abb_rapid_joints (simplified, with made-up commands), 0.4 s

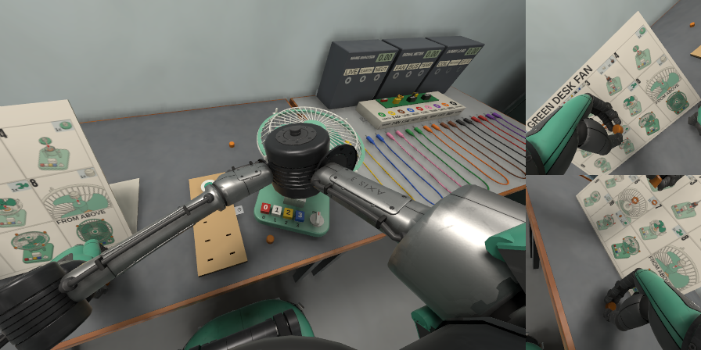R joints 83 -8 -99 103 36 -80 80, 304 238 18, 1 0 -100, 80 60 0, 11, tips 15 32 125, 24 54 126, 6 62 125, -10 40 66, -22 39 60. L joints 83 118 -63 134 94 -57 16, 376 392 190, 0 -1 -100, -100 9 0, 10, tips 15 -34 125, 24 -60 125, 6 -57 125, -10 -42 59, -22 -40 54. Torso joints 204. Base. Camera 151 -22 446, 59 -23 -77, -30 -95 5
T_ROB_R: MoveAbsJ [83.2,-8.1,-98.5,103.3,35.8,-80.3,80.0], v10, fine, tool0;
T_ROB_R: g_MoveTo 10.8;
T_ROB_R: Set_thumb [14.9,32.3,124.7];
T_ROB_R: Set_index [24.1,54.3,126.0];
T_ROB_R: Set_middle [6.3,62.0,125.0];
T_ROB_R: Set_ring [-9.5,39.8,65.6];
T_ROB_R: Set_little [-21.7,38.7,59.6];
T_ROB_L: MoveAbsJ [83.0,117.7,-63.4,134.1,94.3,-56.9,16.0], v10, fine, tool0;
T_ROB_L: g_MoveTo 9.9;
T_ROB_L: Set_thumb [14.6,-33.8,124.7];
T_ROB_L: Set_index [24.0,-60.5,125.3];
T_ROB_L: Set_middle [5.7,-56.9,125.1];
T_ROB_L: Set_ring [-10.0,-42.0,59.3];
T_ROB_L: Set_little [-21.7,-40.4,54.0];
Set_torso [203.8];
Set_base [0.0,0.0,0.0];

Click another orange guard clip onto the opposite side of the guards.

T_ROB_R: MoveAbsJ [82.3,-7.0,-96.4,104.4,35.7,-81.6,78.3], v30, fine, tool0;
T_ROB_R: g_MoveTo 0.0;
T_ROB_R: Set_thumb [15.2,39.6,122.5];
T_ROB_R: Set_index [22.8,53.1,124.2];
T_ROB_R: Set_middle [6.3,59.0,124.0];
T_ROB_R: Set_ring [-9.5,40.0,62.3];
T_ROB_R: Set_little [-20.5,38.9,56.1];
T_ROB_L: MoveAbsJ [82.7,116.6,-62.7,134.0,93.6,-57.6,17.1], v20, fine, tool0;
T_ROB_L: g_MoveTo 0.0;
T_ROB_L: Set_thumb [14.6,-38.8,123.5];
T_ROB_L: Set_index [23.1,-58.6,124.9];
T_ROB_L: Set_middle [6.4,-53.8,123.8];
T_ROB_L: Set_ring [-10.1,-41.5,58.5];
T_ROB_L: Set_little [-21.4,-40.3,54.1];
Set_base [0.0,0.1,0.0];
